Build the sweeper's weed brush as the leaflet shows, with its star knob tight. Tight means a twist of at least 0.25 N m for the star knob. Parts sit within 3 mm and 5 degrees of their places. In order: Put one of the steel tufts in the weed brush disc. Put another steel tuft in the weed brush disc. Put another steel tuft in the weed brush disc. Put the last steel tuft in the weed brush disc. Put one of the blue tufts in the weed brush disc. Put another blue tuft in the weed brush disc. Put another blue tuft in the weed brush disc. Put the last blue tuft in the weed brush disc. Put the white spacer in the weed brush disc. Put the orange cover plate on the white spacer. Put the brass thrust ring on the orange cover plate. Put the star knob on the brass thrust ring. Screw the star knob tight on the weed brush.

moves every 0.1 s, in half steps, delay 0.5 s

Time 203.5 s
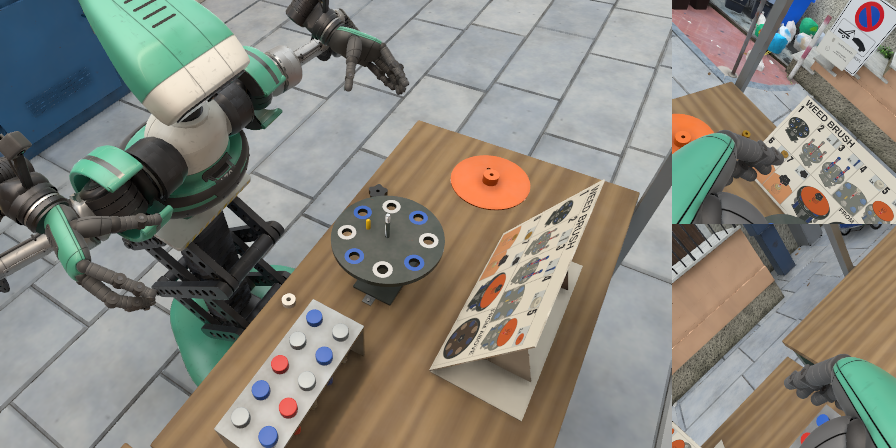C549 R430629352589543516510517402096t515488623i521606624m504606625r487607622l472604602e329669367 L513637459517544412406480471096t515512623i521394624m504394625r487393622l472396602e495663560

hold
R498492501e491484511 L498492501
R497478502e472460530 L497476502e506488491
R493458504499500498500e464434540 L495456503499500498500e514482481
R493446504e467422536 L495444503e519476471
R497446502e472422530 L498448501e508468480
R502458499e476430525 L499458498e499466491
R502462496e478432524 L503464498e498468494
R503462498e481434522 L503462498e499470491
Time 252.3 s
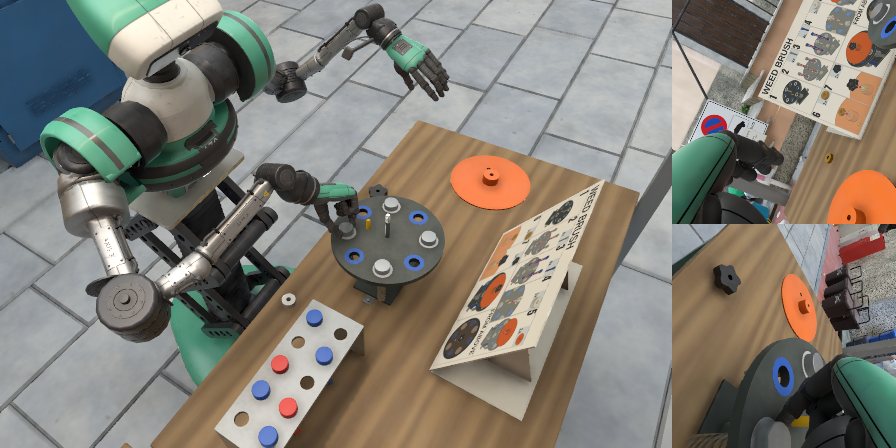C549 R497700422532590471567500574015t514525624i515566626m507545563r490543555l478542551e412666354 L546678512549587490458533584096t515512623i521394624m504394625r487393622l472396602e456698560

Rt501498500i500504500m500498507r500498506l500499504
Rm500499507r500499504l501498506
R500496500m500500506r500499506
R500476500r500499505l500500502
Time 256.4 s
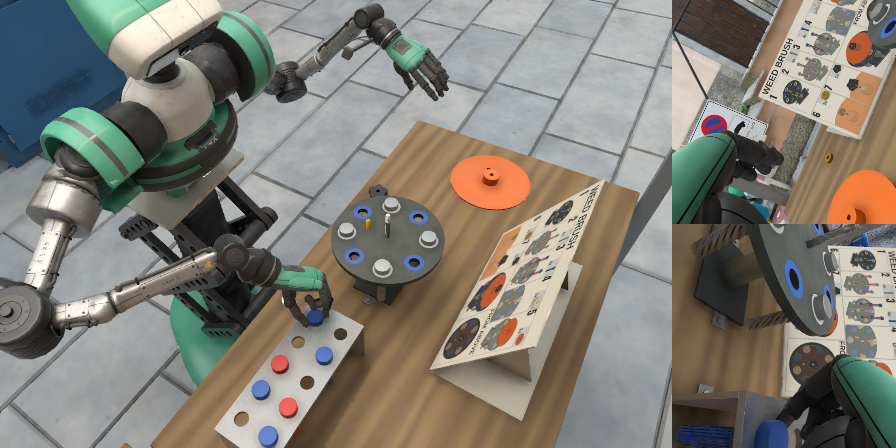C549 R481707372523587456589499545014t514525624i515565626m506544573r490540564l479539558e373660345 L546678512549587490458533584096t515512623i521394624m504394625r487393622l472396602e456699560

R500388500i501492498m500500497r500501498l500501498e511464495
R502388499498500501500e518464495
R503388501t501509498m500501498l500501499e527466497
R511392505t501510498i502490498r499501499l500501499e538472496
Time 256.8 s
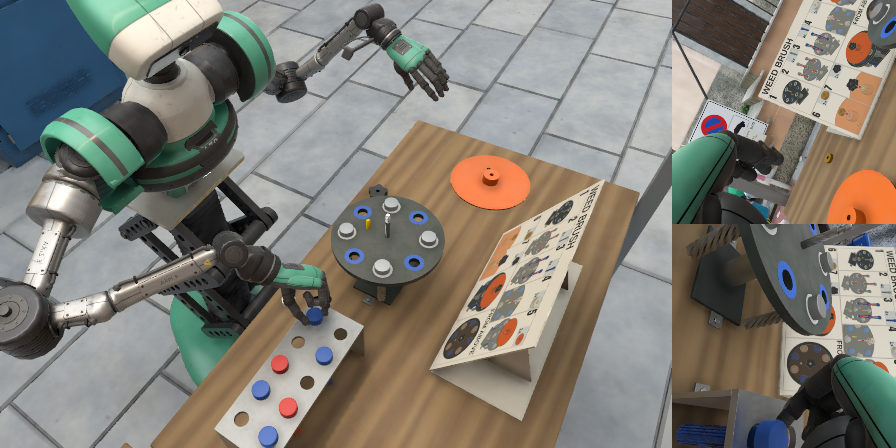C549 R481705371522587456590500544014t515525624i515565626m507544569r490540561l479539555e373659345 L546679512549587490458533584096t515512623i521394624m504394625r487393622l472396602e456699560

R534408518500496500500t501512498i502488497
R563434533500492500500t501513497i502487496m500500499r500501499l500501499
R584464548501490502500t502514497i502485496r500501499
R595484553500490500500t502516496i502484495
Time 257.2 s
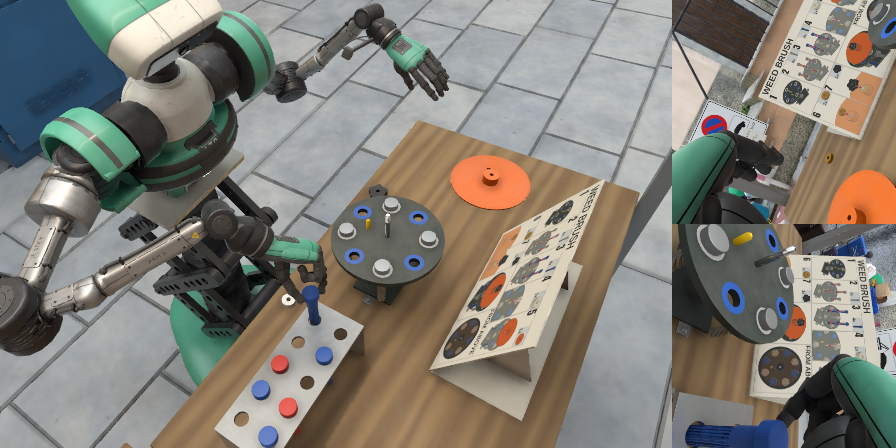C549 R481685371522587457589499545015t515525624i515566626m507544566r491540558l479540553e374653344 L546678512549587490458533584096t515512623i521394624m504394625r487393622l472396602e456698560

R597494556500488500500r500501499
R597494556499488498500m500501499e596492533
R597496556501488497500t501515496e593490539
R596496554501488497500e586490544
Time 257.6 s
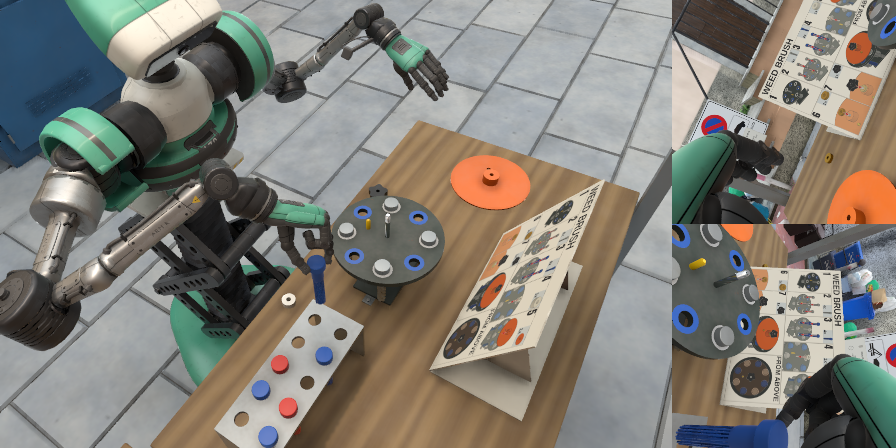C549 R487664375523587457588500547015t515525624i515565626m507545564r490541557l478541552e386649344 L546678512549587490458533584096t515512623i521394624m504394625r487393622l472396602e456698560

R595498553501488497500
R591496550501488497500
R572502541501490497500
R549506527
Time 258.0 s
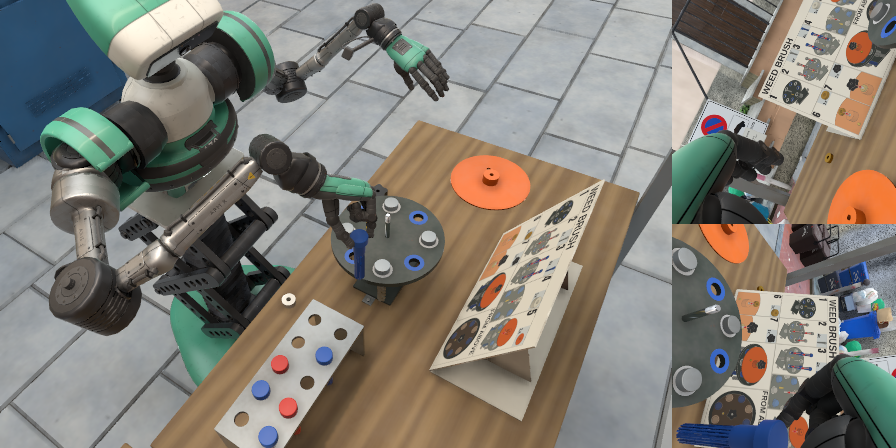C549 R504662384525588459585500553015t515525624i515565626m507545563r490542556l478542551e408648349 L546678512549587490458533584096t515512623i521394624m504394625r487393622l472396602e456698560

R525506512499498498500
Rt501513497i502487497
Rt500509498i501491498
Rt500508498i501493498m500499501
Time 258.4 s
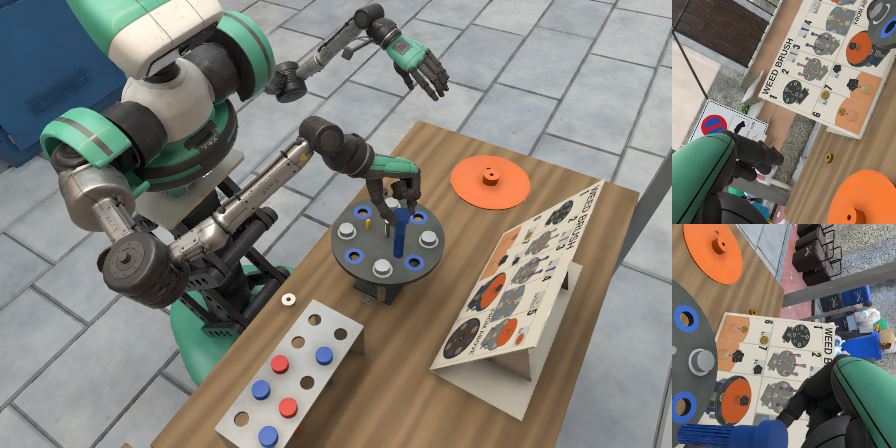C549 R525661397529588462580500560015t515525624i515565626m507545562r490543556l478542551e425646359 L546678512549587490458533584096t515512623i521394624m504394625r487393622l472396602e456698560

Ri501492498m500499502r500500501l500500501
R500510500
R499530498l501499501
R501546497
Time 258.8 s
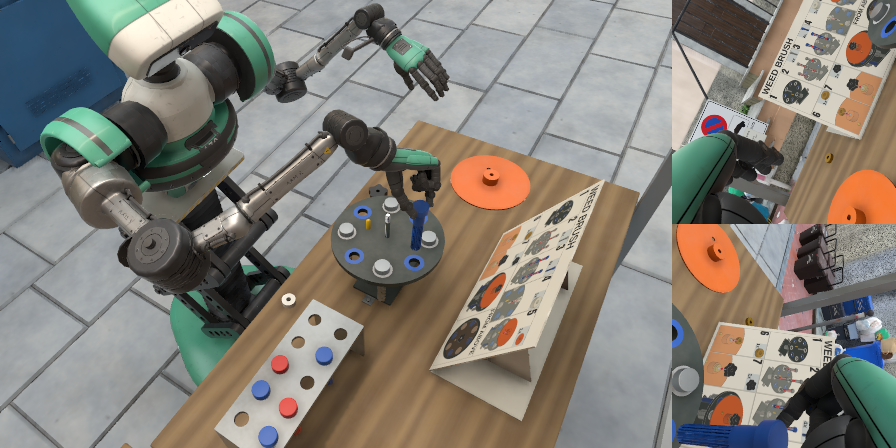C549 R532662401530588463578500562015t515525624i515565626m507545562r490543556l478542551e430646364 L546678512549587490458533584096t515512623i521394624m504394625r487393622l472396602e456698560

R501552497
R499554498
R497558499
R497568499502498499500e487526492
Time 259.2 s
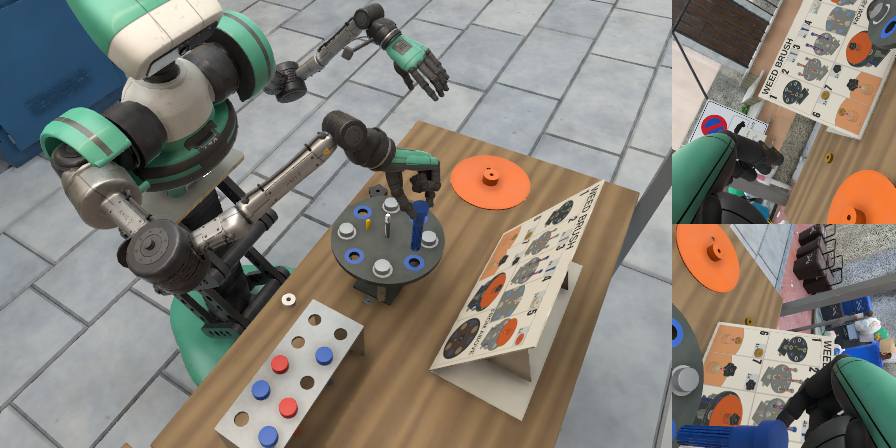C549 R532662400530588463578500562015t514525624i515566626m507544564r490543557l478542552e430646364 L546678512549587490458533584096t515512623i521394624m504394625r487393622l472396602e456698560

R496580501
R496586501
R496584501
R497572499
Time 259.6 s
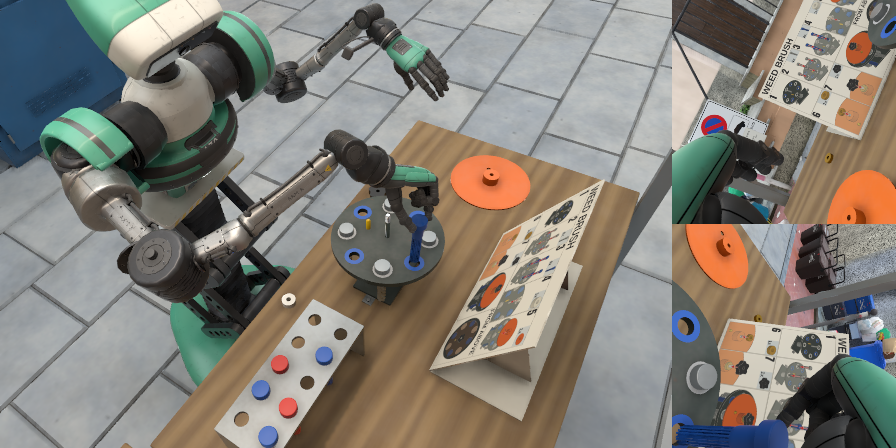C549 R532672400530588463578500562015t514525624i515566626m507544564r490542557l479541552e429651363 L546678512549587490458533584096t515512623i521394624m504394625r487393622l472396602e456698560

R497556499
R498536501
Ri501491498m500500501r500500501
Rt502509498i502489497m499500500r499500500
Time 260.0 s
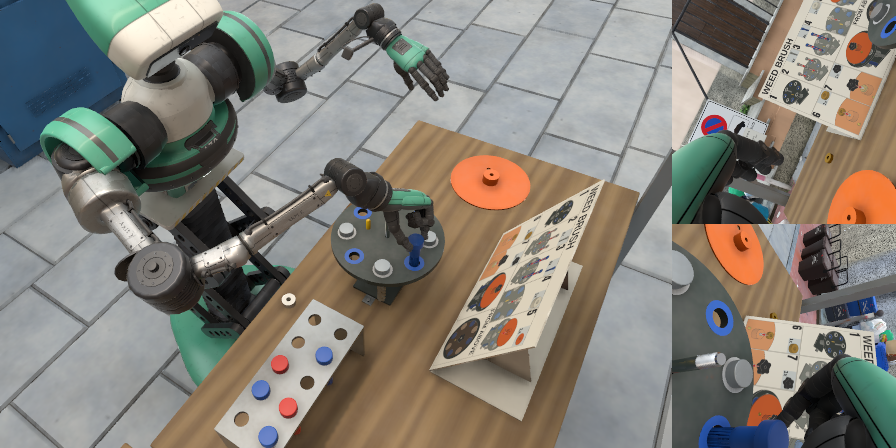C549 R531685400531588463578499563015t514525624i515566626m507544564r490542557l479541552e426657361 L546678512549587490458533584096t515512623i521394624m504394625r487393622l472396602e456698560

Rt502511498i502487497m500500499l500501499
Rt502512497i502486496r500501499
Rt502510498i502489497
Rt501503499i501496499r500499500l500499500
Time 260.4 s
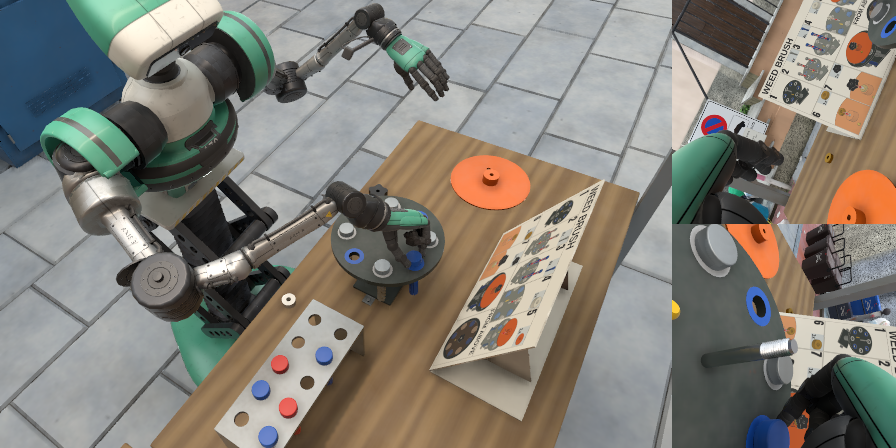C549 R531699400531588463578499563015t514525624i515566626m507544564r490542557l479541552e425663361 L546678512549587490458533584096t515512623i521394624m504394625r487393622l472396602e456698560

Rt500499500i500501500m500500501r500499501l500499501
Rt500498500i500501500
Rt500498500i500502500
Rt500497500i500502500
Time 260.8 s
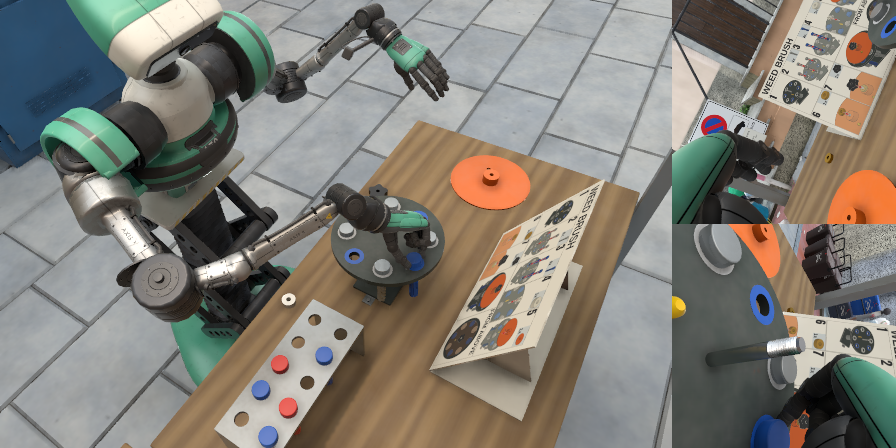C549 R531700400531588463578499563014t514526624i515566626m507544564r490543557l478542552e425663361 L546678512549587490458533584096t515512623i521394624m504394625r487393622l472396602e456698560

Rt500495500i500506499m500500502r500500501l501500501
Rt501495500m499499505r500500503l500500502
Rt501498501i500504500m499500506r500500504l501498503
Rt501500500m500500506r500500504l501498503
R499496498m500500504r500500502l501499503
